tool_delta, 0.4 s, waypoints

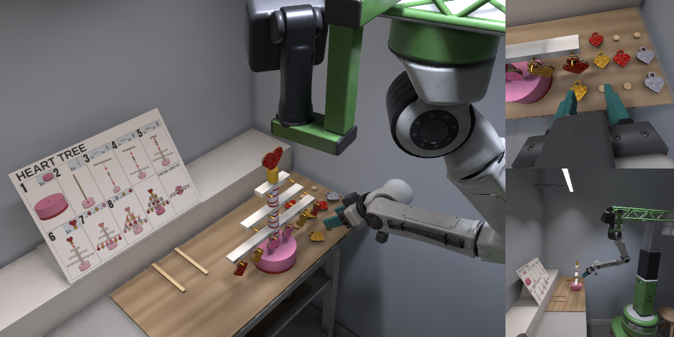R 193 871 973, -53 69 49, 66 -3 75, 49. Base. Camera 962, -3 58 81, 100 4 0

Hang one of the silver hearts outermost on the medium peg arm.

R506570518494465500500
